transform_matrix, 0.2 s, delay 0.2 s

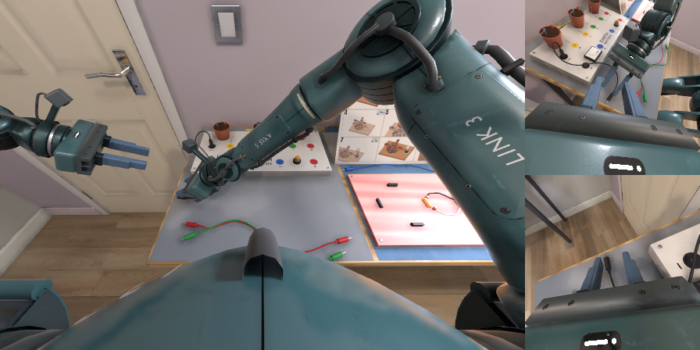R 413 222 40, 17 77 -62, 98 -21 0, 36. L 406 281 161, 23 -80 -55, -96 -28 -1, 36. Base. Head 0 49. Camera 108 0 440, 66 0 -75, 0 -100 0
right matrix: 0.133 0.977 0.168 0.413 0.605 -0.214 0.767 0.222 0.785 -0.001 -0.619 0.040; gripper: 0.036
left matrix: 0.147 -0.961 0.234 0.406 -0.528 -0.276 -0.803 0.281 0.836 -0.006 -0.548 0.161; gripper: 0.036
base: 0.000 0.000 0.000
head: 0.001 0.850

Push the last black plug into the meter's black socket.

right matrix: 0.092 0.989 0.117 0.401 0.612 -0.149 0.777 0.228 0.785 0.000 -0.619 0.039
left matrix: 0.146 -0.961 0.234 0.406 -0.528 -0.276 -0.803 0.281 0.836 -0.006 -0.548 0.161
